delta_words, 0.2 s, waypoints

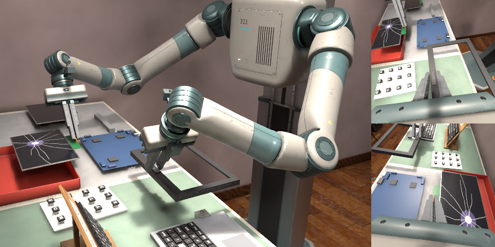R -340 456 1131, 30 80 -51, -87 1 -49, 3. L -71 444 910, -29 80 53, 88 0 48, 22. Base. Camera 531, 1 34 94, 100 -3 0

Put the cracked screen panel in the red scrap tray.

R left 49 down 1 near 32 tipleft 1 close 3 L right 0 tipaway 0 close 22 B500500500
